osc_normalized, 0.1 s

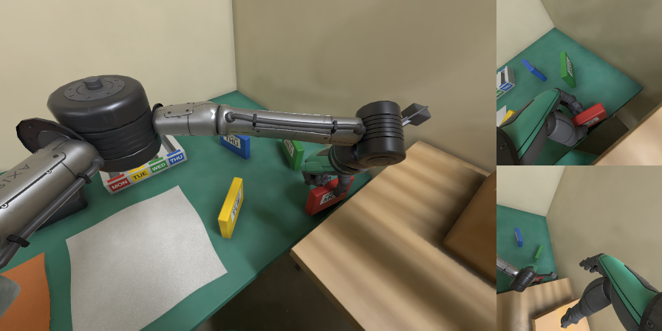R 356 -238 1312, 0 0 -100, 100 0 0, 96, tips 15 -12 123, 21 106 124, 4 106 125, -13 107 122, -28 104 102. L 444 -144 917, -8 -28 -96, -83 -51 22, 17, tips 15 -32 124, 23 -64 125, 7 -64 125, -10 -40 63, -21 -40 57. Base. Head 6 38. Camera 147 8 1281, 69 8 -72, 10 -100 -1

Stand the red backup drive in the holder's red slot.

[0.000, 0.000, 0.000, 0.000, 0.000, 0.000, -1.00, 0.000, 0.000, 0.000, 0.000, 0.000, 0.000, 0.000, 0.000, 0.000, 0.000, 0.000, 0.000, 0.000, 0.000, 0.000, 0.000, -0.001, 0.087, 0.000, 0.000, 0.000, 0.95, 0.000, 0.000, 0.000, 0.000, 0.000, 0.000, 0.000, 0.000, 0.000, 0.000, 0.000, 0.000, -0.001, 0.001, -0.006, 0.000, 0.000, 0.000, 0.000, 0.000]
